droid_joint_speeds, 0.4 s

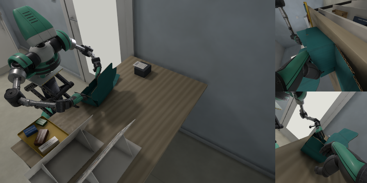R joints 92 53 -77 69 140 -81 -81, 565 -212 932, -2 37 -93, -5 93 37, 48, tips 15 16 124, 21 78 125, 4 78 125, -13 79 121, -27 81 109. L joints 28 45 -26 121 53 -38 -77, 568 110 875, 90 -6 -43, 6 100 0, 0, tips 17 -43 122, 23 -55 125, 5 -55 125, -12 -50 120, -28 -53 109. Torso joints 179. Base. Camera 1356 -885 1931, -32 65 -69, 90 43 -1

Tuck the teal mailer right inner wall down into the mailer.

[0.15, -0.08, -0.16, 0.14, -0.03, 0.17, 0.17, 0.50, 0.000, 0.000, 0.000, 0.000, 0.000, 0.000, 0.000, 0.000, 0.000, 0.000, 0.000, 0.000, 0.000, 0.000, 0.000, 0.05, -0.01, -0.03, -0.05, 0.06, -0.07, 0.01, 1.00, 0.000, 0.000, 0.000, 0.000, 0.000, 0.000, 0.000, 0.000, 0.000, 0.000, 0.000, 0.000, 0.000, 0.000, 0.000, 0.000, 0.000, 0.000, 0.000]
